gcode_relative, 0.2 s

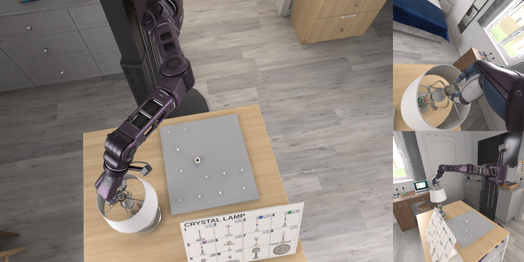R 53 -771 417, 1 1 -100, -49 -87 -1, 16, tips 11 19 104, 13 58 105, 5 37 56, -8 33 51, -18 33 46. Base. Camera 324 -924 1248, -8 42 -91, 99 12 -3

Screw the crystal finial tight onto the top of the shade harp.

G91 G1 X-0.7 Y0.1 Z0.9 A-0.3 B-0.1 C23.6 S15.7
